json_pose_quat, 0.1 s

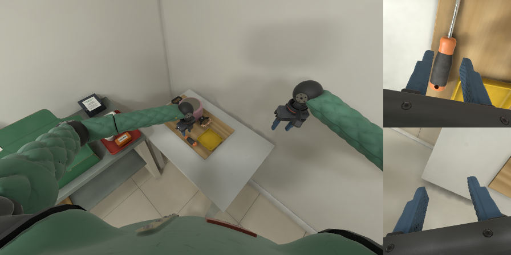R 599 -370 1069, 0 0 -100, 0 100 0, 52. L 696 83 834, 0 0 -100, 75 -66 0, 35. Base. Head 5 53. Camera 137 3 1661, 59 5 -81, 8 -100 0
{"right": {"position": [0.599, -0.370, 1.069], "rotation": [0.001, -0.002, -1.000, -0.002], "gripper": 0.052}, "left": {"position": [0.696, 0.083, 0.834], "rotation": [0.001, -0.911, -0.412, -0.002], "gripper": 0.035}, "base": [0.000, 0.000, 0.000], "head": [0.082, 0.934]}

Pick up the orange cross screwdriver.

{"left": {"position": [0.696, 0.083, 0.803], "rotation": [0.001, -0.912, -0.411, -0.002]}, "head": [0.080, 0.932]}
